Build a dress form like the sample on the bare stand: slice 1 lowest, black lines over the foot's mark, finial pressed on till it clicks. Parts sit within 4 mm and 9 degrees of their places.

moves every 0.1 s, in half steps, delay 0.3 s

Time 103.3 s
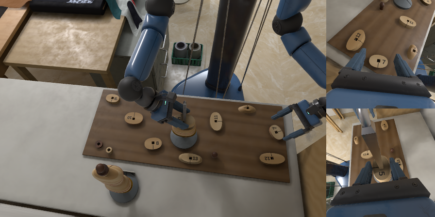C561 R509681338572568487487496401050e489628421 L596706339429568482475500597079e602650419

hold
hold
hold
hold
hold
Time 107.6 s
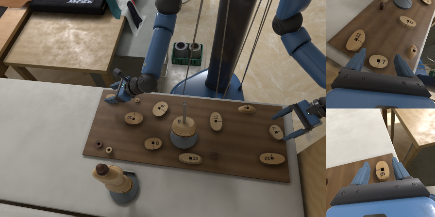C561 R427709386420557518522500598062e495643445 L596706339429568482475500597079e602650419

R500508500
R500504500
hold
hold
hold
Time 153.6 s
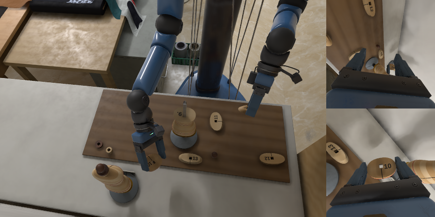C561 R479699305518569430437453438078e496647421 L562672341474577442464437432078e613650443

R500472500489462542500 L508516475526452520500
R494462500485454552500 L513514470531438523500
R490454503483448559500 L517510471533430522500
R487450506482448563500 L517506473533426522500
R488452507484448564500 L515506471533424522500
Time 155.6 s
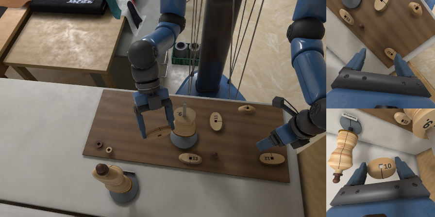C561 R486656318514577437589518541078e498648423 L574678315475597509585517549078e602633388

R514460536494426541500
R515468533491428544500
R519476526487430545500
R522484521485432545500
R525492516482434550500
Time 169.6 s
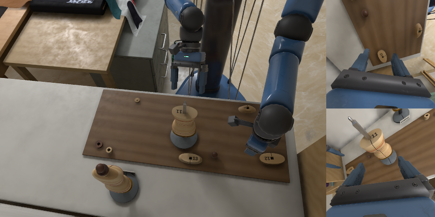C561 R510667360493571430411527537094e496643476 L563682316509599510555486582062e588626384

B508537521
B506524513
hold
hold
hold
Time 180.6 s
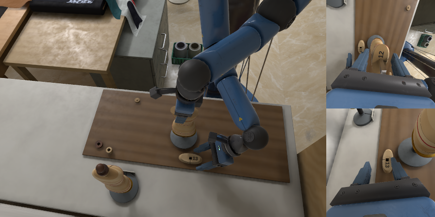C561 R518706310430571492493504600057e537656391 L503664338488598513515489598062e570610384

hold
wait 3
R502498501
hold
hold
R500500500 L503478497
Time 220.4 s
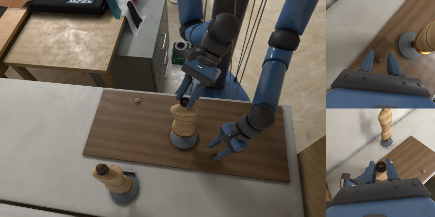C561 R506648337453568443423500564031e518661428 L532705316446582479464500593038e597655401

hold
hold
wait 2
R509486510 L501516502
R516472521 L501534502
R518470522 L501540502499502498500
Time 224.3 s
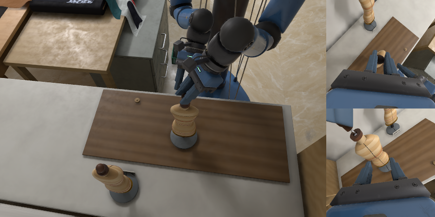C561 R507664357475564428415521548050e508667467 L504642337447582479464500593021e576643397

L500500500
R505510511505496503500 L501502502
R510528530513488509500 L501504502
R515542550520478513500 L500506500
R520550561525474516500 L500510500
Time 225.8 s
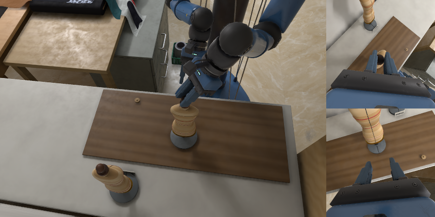C561 R512679374480576439404496526050e503665481 L504646337446581479464501593021e577645398

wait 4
R499502496
hold
hold
R498500499
hold
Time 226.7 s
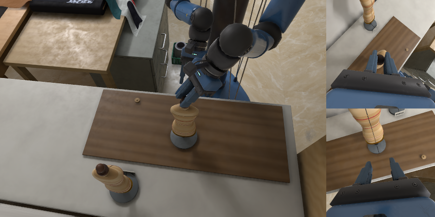C561 R513679374480576439404496527050e503665481 L504646337446581478464501593021e578646398

hold
L501510502
L501504502
L498500501
L499496502
L501496502
hold
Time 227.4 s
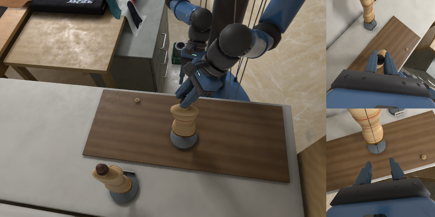C561 R512679374480577439404496527050e503665481 L504646337447582479464500593021e577645398

hold
L501498504
L502500506500500500523
hold
hold
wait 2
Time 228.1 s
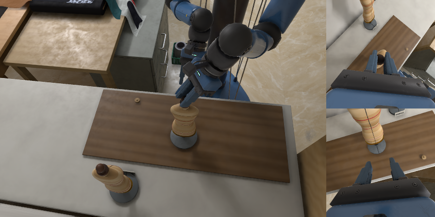C561 R512679374480577439404496527050e503665481 L504646337447582479464500593022e577645398

hold
L502498499
L512484505
L525470508
L550462507498496501500
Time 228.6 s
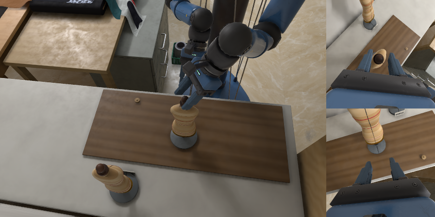C561 R512679374480577439404496527050e503665481 L504646338447582479464500593044e577645398

L575462503496492501500
L601482490494486500500
L615502480491480498500
L610510477491480498500
L596510480491482498500
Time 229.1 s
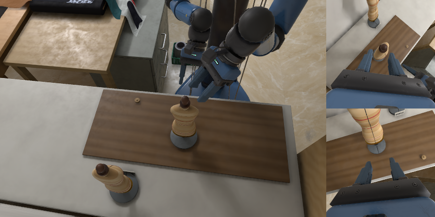C561 R512679374480577439404496527050e503665481 L517638339447581475460502592044e581647398

L577508486493486498500
L556504493495490497500
L530502496498494499500
hold
hold
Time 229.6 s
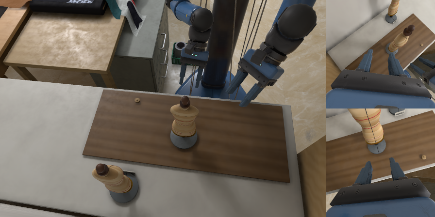C561 R512679374480577439404496527050e503665481 L543640334453579461446509584044e594654402

hold
hold
hold
hold
hold
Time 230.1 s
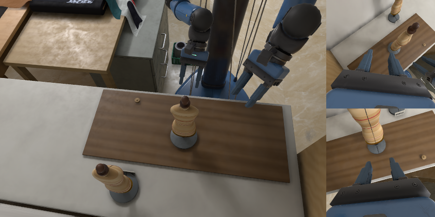C561 R512679374480577439404496527050e503665481 L545640333454579460445510583044e595655403

hold
hold
hold
hold
hold
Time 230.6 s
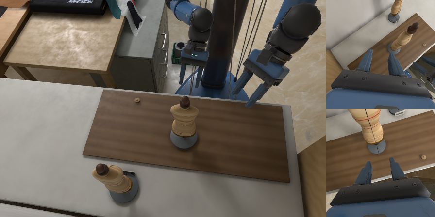C561 R512679374480577439404496527050e503665481 L545640333454579460445510583044e595655403

done
